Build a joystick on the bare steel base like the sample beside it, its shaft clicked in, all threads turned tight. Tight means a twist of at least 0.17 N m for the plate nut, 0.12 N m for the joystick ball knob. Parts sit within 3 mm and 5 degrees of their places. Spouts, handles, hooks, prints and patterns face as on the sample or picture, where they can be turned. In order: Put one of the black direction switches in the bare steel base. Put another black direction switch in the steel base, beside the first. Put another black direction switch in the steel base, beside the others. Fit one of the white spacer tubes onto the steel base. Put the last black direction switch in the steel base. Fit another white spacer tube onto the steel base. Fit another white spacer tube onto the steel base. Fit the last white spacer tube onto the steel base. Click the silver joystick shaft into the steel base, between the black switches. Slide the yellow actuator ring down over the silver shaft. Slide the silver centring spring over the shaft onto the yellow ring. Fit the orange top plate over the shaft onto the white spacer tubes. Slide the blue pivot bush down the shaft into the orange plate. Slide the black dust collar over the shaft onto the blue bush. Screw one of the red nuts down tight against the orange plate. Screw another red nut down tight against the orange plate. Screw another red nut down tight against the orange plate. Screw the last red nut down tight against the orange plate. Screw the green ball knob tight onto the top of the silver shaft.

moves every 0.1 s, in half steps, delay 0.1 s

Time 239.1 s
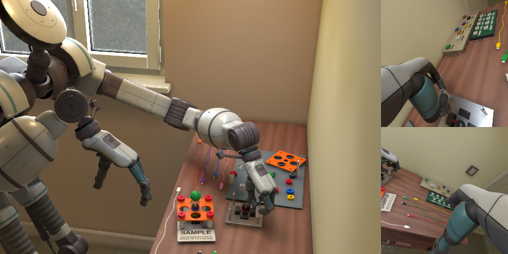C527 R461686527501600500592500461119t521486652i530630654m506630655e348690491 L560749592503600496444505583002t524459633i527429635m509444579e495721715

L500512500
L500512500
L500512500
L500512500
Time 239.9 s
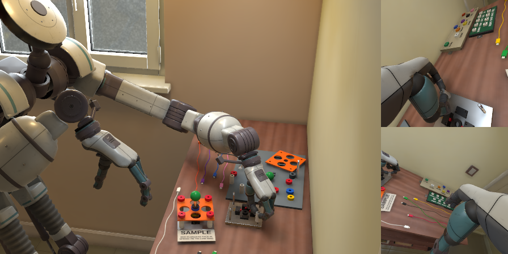C527 R461686527501600500592500461119t521486652i530630654m506630655e348690491 L561754592503600496444505583002t524459633i527429635m509444579e494723715

L500510500
L500508500
L500506500
L500506500
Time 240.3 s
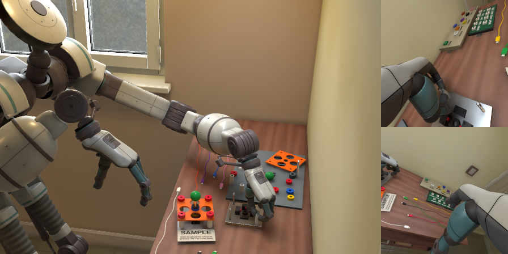C527 R461686527501600500592500461119t521486652i530630654m506630655e348690491 L560756592503600496444505583002t524459633i527429635m509444579e493724715

L500506500
L501506502
L501506502
hold
hold
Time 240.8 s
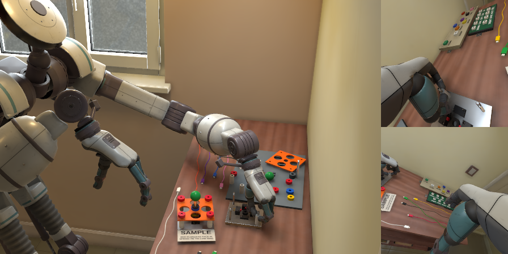C527 R461686527501600500592500461119t521486652i530630654m506630655e348690491 L560757592503600495444506583002t524459633i527429635m509444579e493724715

L500500500
hold
hold
hold
L500500500
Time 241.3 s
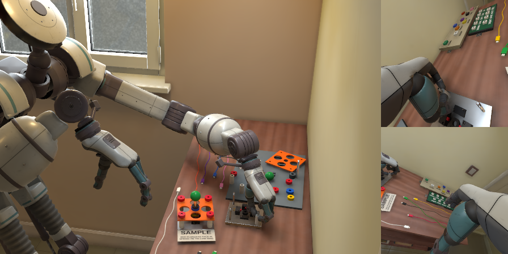C527 R461686527501600500592500461119t521486652i530630654m506630655e348690491 L560757592503600496444505583002t524459633i527429635m509444579e493724715

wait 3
Lt500497499i500503499
Lt500499500i500501500
Lt500501500i500499500
hold
Lt500501500
Lt500501500i500499500
Lt500504500i499497500
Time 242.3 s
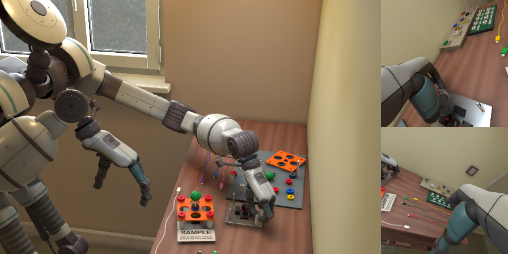C527 R461686527501600500592500461119t521486652i530630654m506630655e348690491 L560756592503600496444505583004t524461633i527427635m509444579e493724715

Li499496500
Lm500500501
Lt501499500i500497500m500501506
Lt500498500m500500507
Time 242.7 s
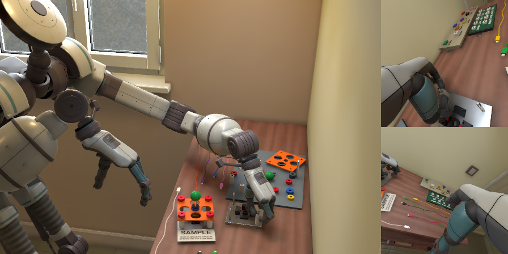C527 R461686527501600500592500461119t521486652i530630654m506630655e348690491 L560757592503600496444505583010t524464633i526424635m509444579e493724715

L500494500m500500507
L501486502t500498500m500500507
L501470504t500499500m500501506
L501460510500498500500m500501505
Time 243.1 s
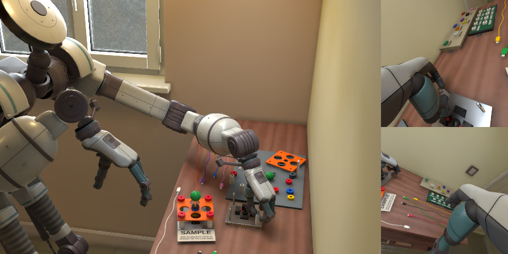C527 R461686527501600500592500461119t521486652i530630654m506630655e348690491 L561755592503600496444505583008t524462633i526422636m509445588e494724715

L502456525500494500500
L505464545500488500500
L509474569498482501500
L511484587499478503500t500502500i500498500
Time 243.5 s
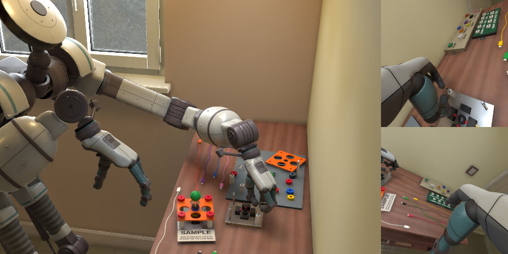C527 R461686527501600500592500461119t521486652i530630654m506630655e348690491 L561748596503600496441506580007t524462633i526422636m509446592e494721719

L514492601498476505500t500506500i499494500
L516494607498474505500e482494582
L516500613499472504500t500504500
L516502613499472503500
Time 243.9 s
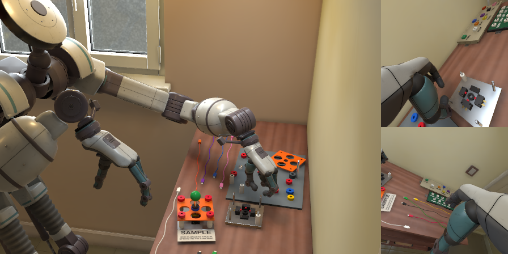C527 R461686527501600500592500461119t521486652i530630654m506630655e348690491 L564745616502600494428505569014t524466633i526417636m509446592e491721734

L516506611499472504500
L517506610499472504500
L517506610499472504500
L516508611499472504500e471486574
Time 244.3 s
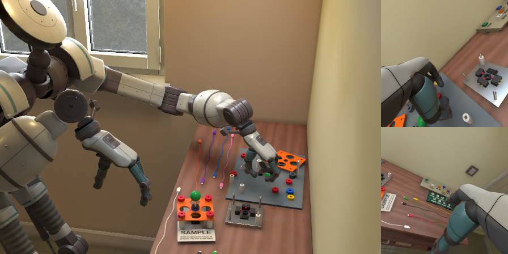C527 R461686527501600500592500461119t521486652i530630654m506630655e348690491 L567746638501600493416504554016t524467633i526416636m509446592e486720750

L514510607499472504500e471482569
L514510601501474504500
L512514589501478502500
L511520573501482502500
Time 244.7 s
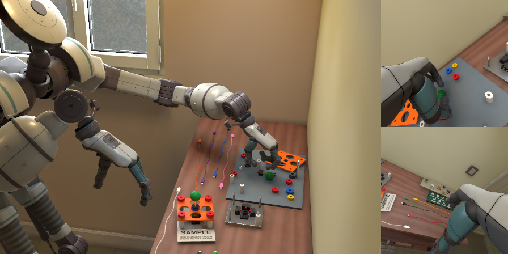C527 R461685527501600500592499461119t521486652i530630654m506630655e348690491 L570747660499600493407502536016t524467633i526416636m509446592e480718764

L508526552501488502500
L505530532501492502500
L503526516
L502520506
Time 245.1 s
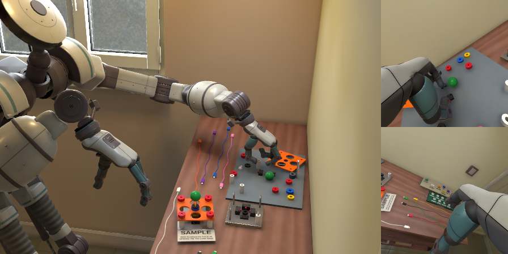C527 R461686527501600500592500461119t521486652i530630654m506630655e348690491 L572752671499600492404501527016t524467633i526416636m509446592e476717771

L500512500
hold
hold
hold
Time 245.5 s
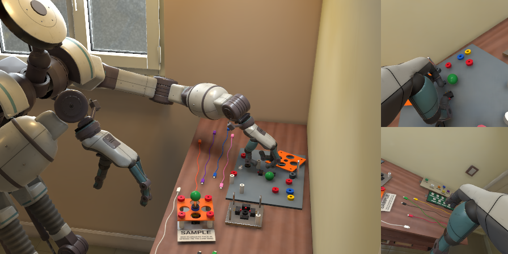C527 R461686527501600500592500461119t521486652i530630654m506630655e348690491 L572755672499600493404501527016t524467633i526416636m509446592e475718771

L502504499
L502510499
L501518497
L499520498
L500520500500498500500
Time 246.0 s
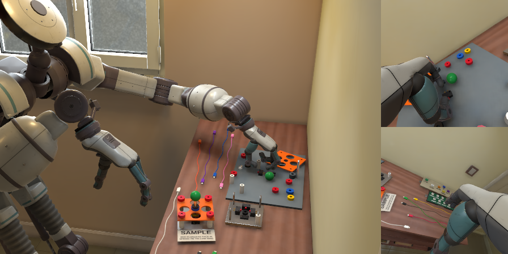C527 R461686527501600500592500461119t521486652i530630654m506630655e348690491 L572757672499600493404501527016t524467633i526416636m509446592e475719771

L500518500
L500514500
L500510500
hold
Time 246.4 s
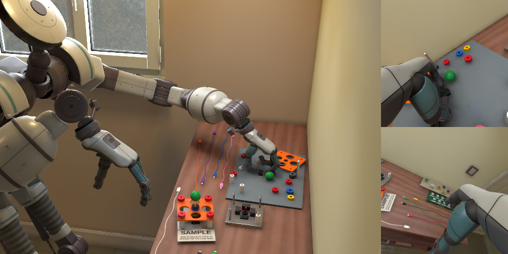C527 R461686527501600500592500461119t521486652i530630654m506630655e348690491 L573761672499600493403501526016t524467633i526416636m509446592e474720770

hold
Lt500498500i500502500
Lt500495500i501505500
Li501505500
Li501505500
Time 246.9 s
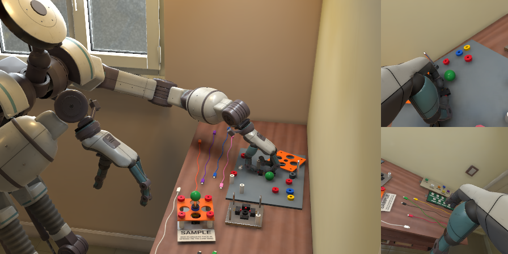C527 R461686527501600500592500461119t521486652i530630654m506630655e348690491 L573761672499600493403501526013t524466633i526418636m509446592e474721770

Li500505500
Lt500499500i500505500
Lt500498500i501505500
Lt500498500i501505500
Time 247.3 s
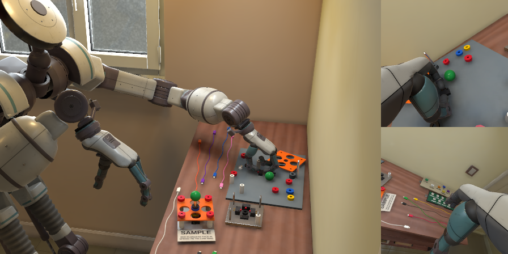C527 R461686527501600500592500461119t521486652i530630654m506630655e348690491 L573761672499600493403501526007t524462633i526424636m509446592e474721770

Lt500496500i501505500
Lt500500499i500501499
Lt500497498i500503497m500500498
Lt500496498i500504497m500501496
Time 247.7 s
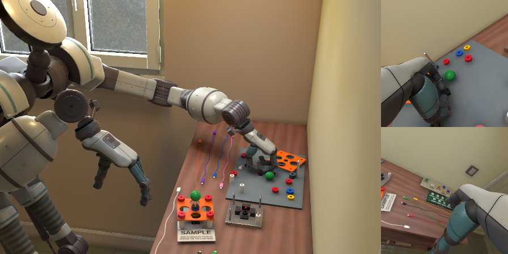C527 R461686527501600500592500461119t521486652i530630654m506630655e348690491 L573761672499600493403501526005t524462634i527427637m509446592e474720770

hold
Lt501495498i501505498m500500496
Lm500500496
Lm500500496
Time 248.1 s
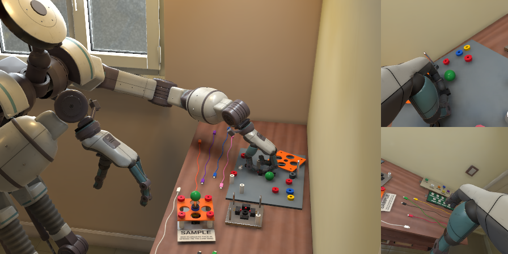C527 R461686527501600500592500461119t521486652i530630654m506630655e348690491 L573761672499600493403501526005t524462634i527427635m509446588e474721770

hold
Lm500500496
L500496500
L500488500
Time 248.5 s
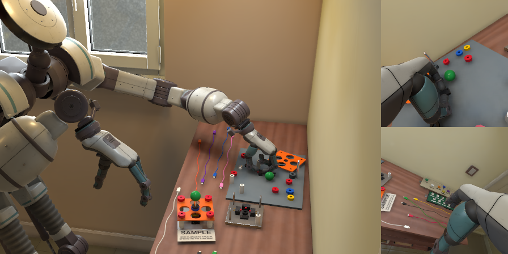C527 R461686527501600500592500461119t521486652i530630654m506630655e348690491 L573761672499600493403501526005t525462634i527427635m509446584e474721770

L499474498500502500500t500494498m500499497
L499462496
L495454487500508500500
L493456473502516499500t500495498m500499498e517482494
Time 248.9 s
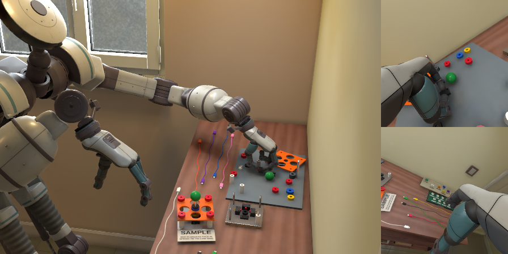C527 R461686527501600500592500461119t521486652i530630654m506630655e348690491 L572757671499600493404501527005t525462634i527427636m509445580e475719770

L487462451502528499500e520484485
L481472433502540499500
L477478415500550500500
L473488404502558499500
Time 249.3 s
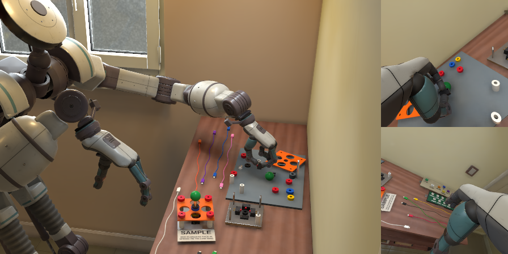C527 R461685527501600500592499461119t521486652i530630654m506630655e348689491 L570749663498600494410501544005t525462634i527427636m509444578e479716767

L469492394502562499500
L469492392500564500500
L469494392501564502500
L469498392501564502500
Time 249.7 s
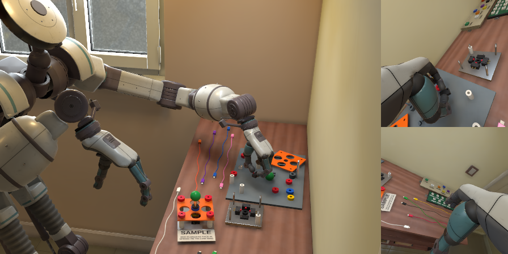C527 R461686527500600500592500461119t521486652i530630654m506630655e348690491 L564747643497600497436501577005t525462634i527427636m509444578e485718755

L469500392501564502500e539498406
L471500392499564503500e537494400
L470502396499562504500
L472504402499558504500
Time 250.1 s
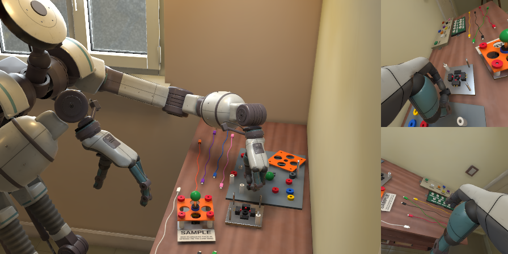C527 R461686527500600500592500461119t521486652i530630654m506630655e349690491 L557746621495600499475500597005t525462634i527427636m509444578e493718736

L474508414501550502500
L479512427501542502500
L485518444501532502500
L490526465499522503500
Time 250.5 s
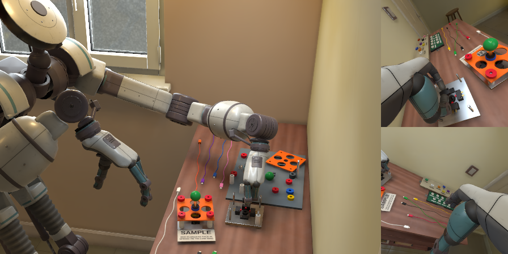C527 R461686527500600500592500461119t521486652i530630654m506630655e349690491 L552748603494600502512499599005t525462634i527427636m509444578e497716716

L496528482500512500500
L498526494
L499516498
hold
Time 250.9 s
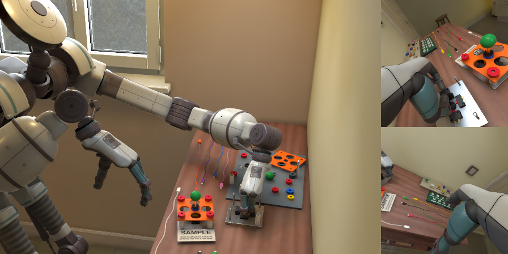C527 R461686527501600500592500461119t521486652i530630654m506630655e348690491 L550753598493600502522499597005t525462634i527427636m509444578e497717708

L500502500
hold
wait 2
L501502502501500504500
L503504501504502505500
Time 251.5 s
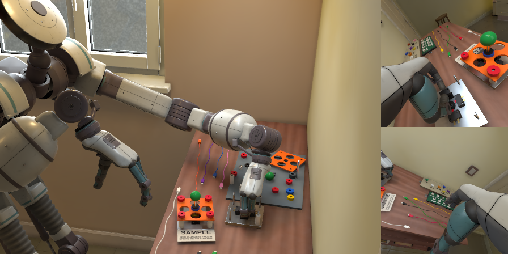C527 R461686527501600500592500461119t521486652i530630654m506630655e348690491 L550754598493600502522499598005t525462634i527427636m509444578e497718708

L502506499
L501508497
L500508500
L501506502
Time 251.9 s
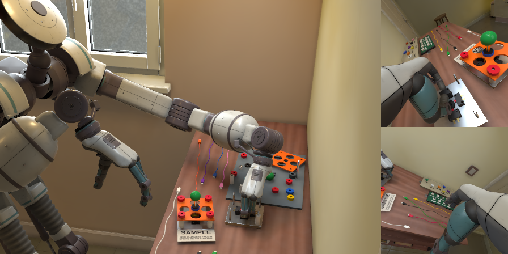C527 R461686527501600500592500461119t521486652i530630654m506630655e348690491 L550755598491600504523498597005t525462634i527427636m509444578e497717707

L500506500
L500508500
L500508500
L500506500
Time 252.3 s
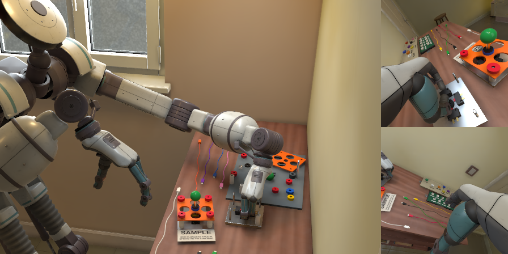C527 R461686527501600500592500461119t521486652i530630654m506630655e348690491 L550757599491600504523498597005t525462634i527427636m509444578e497718707

L500508500
L500508500
L500508500
L500508500
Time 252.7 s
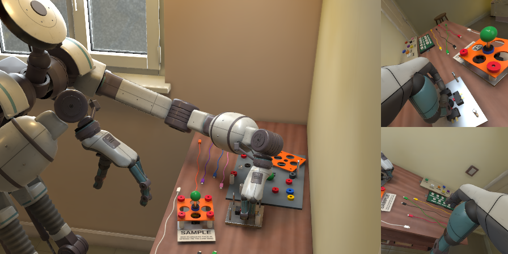C527 R461686527501600500592500461119t521486652i530630654m506630655e348690491 L551758599491600504523498597005t524462634i527427635m509444578e497718706

L500508500
L500508500
L500500500
Lt499494497i500504499
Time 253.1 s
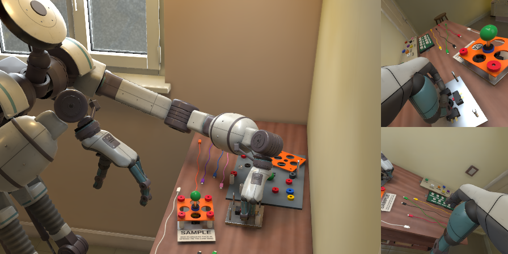C527 R461686527501600500592500461119t521486652i530630654m506630655e348690491 L550759598491600504523498597005t524462634i527428635m509444578e496719706

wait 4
Lt501497499i501502499
Lt500499500i500501500
Lt500501500i500499500
L500502500501500502500
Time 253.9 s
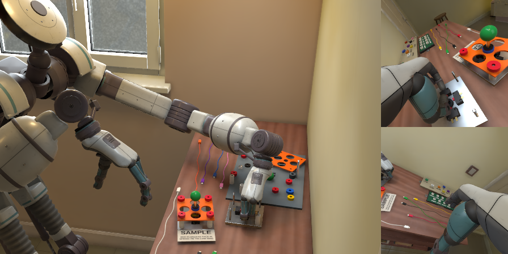C527 R461686527501600500592500461119t521486652i530630654m506630655e348690491 L551758599491600504523498597005t523462633i527427636m509444578e496719706

Lt500502500i500498500
L500500500t500502500i500498500
Lt500503500i499496500m500501502
Lt500501500i499495500m500501507
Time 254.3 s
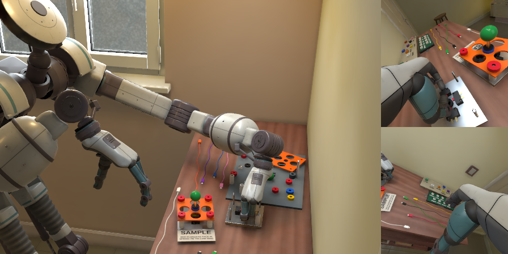C527 R461686527501600500592500461119t521486652i530630654m506630655e348690491 L550759598490599504523498597008t523463633i527425636m509444578e496719706

Lt501499500m500502509
Lt501498500i500498500m500502509
L500496500m500500507
L500488500m500499505
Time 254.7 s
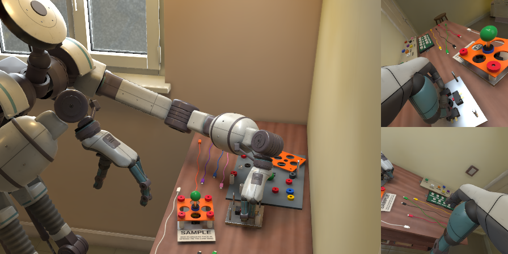C527 R461686527501600500592500461119t521486652i530630654m506630655e348690491 L550759599490599504523498597009t524463633i526421636m509447588e496719706

L499476504499498498500m500499504
L500468513499492498500
L499466528501482497500t500502500i499498500
L500470549501470496500
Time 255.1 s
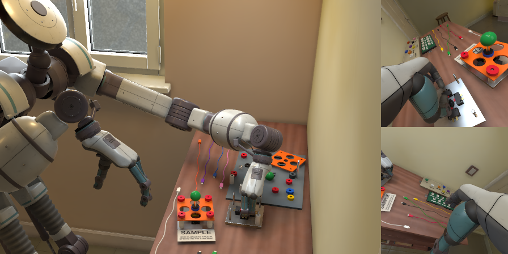C527 R461686527501600500592500461119t521486652i530630654m506630655e348690491 L550754600491600504520498598009t524463633i526421636m509446593e497718708

L502476571500456494500t500502500
L502478590500446494500i500499499
L502480601499438492500
L500484604499436492500
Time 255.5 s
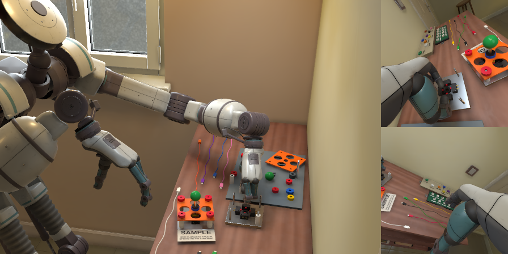C527 R461686527501600500592500461119t521486652i530630654m506630655e348690491 L551748615495600502488497599012t524464633i526419635m509446593e494719727

L500490597497440492500
L500494585498446494500
L502502567499458496500
L501516546499470498500e477498548
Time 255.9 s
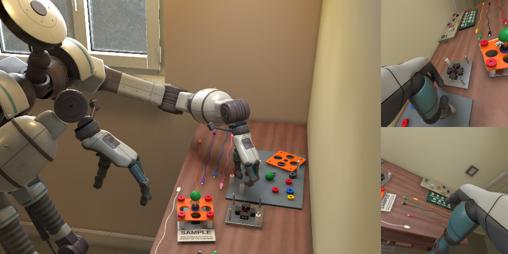C527 R461685527501600500592499461119t521486652i530630654m506630655e348690491 L551746634499600499449500586012t524465633i526418635m509446593e486720750

L502522529499482498500
L500524513
L499518504502498499500
hold
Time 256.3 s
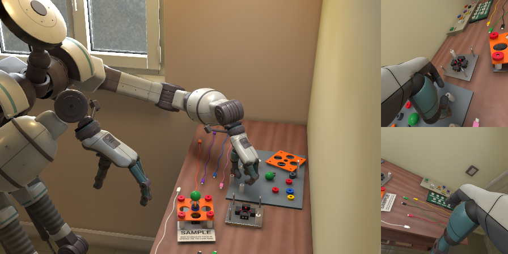C527 R461686527501600500592500461119t521486652i530630654m506630655e348690491 L551750639500600499440501580012t524465633i526418635m509446593e482720758

hold
L499500498
hold
hold
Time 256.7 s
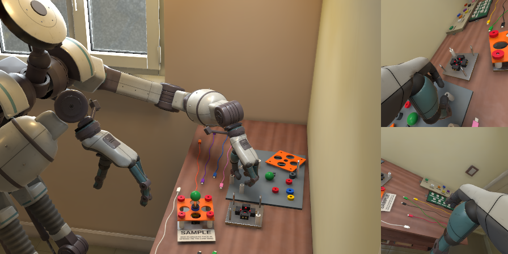C527 R461686527501600500592500461119t521486652i530630654m506630655e348690491 L551751639501600500440501580012t524465633i526418635m509446593e482721757

hold
L503506501
L503512501
L501520502
L500524500
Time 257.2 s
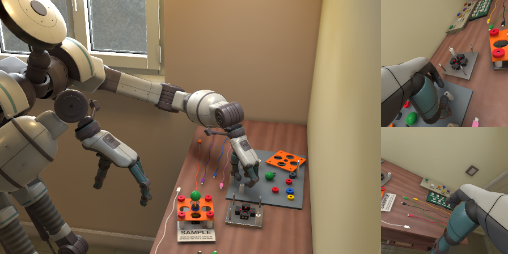C527 R461686527501600500592500461119t521486652i530630654m506630655e348690491 L552752639500600500440501580012t524465633i526418635m509446593e482721757

L500524500
L500520500
L500514500
L500510500
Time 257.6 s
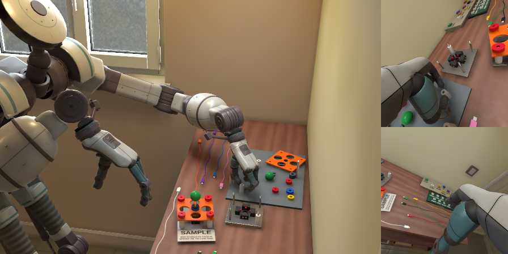C527 R461686527501600500592500461119t521486652i530630654m506630655e348690491 L552757639500600500440501580012t524465633i526418635m509446593e481723757

L500506500
hold
hold
Lt500496500i500503500
Lt500495500i500504500
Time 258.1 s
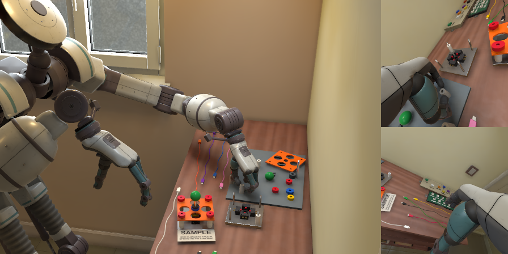C527 R461686527501600500592500461119t521486652i530630654m506630655e348690491 L552758639500600500440501580012t524465633i526418635m509446593e481723757

Li500504500
Li500504500
Li500504500
Lt500499500i500504500
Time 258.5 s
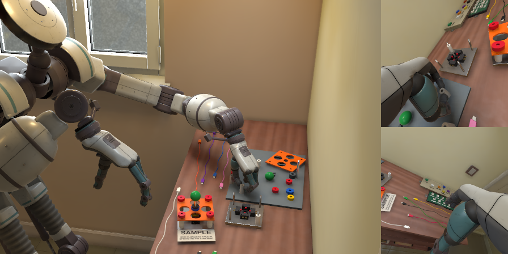C527 R461686527501600500592500461119t521486652i530630654m506630655e348690491 L552758639500600500440501580005t524460633i526423635m509446593e481723757

Lt500497500i500505500
hold
Lt500500499i500500499
Lt501498498i501502498m500500497
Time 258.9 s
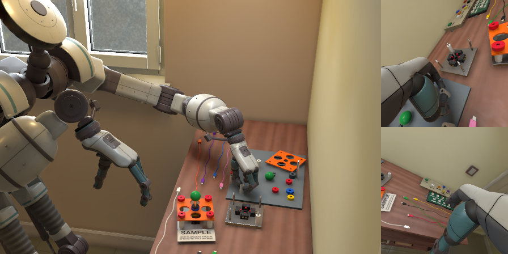C527 R461686527501600500592500461119t521486652i530630654m506630655e348690491 L552758639500600500440501580002t524459634i527427636m509446593e481723757

Lt501497498m500501496
Li501504499
Lt500497499m500500496
Lm500500496
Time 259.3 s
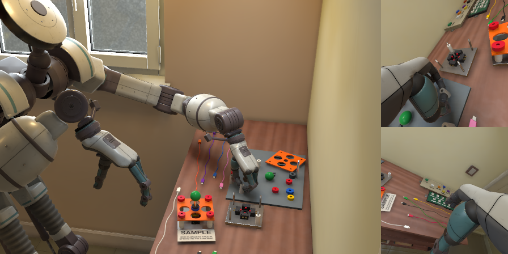C527 R461686527501600500592500461119t521486652i530630654m506630655e348690491 L552758639500600500440501580001t524458633i527427635m509447589e481723757

Lt500496499m500500496
Lt501496499m500500496
Lm500500496
L500498500
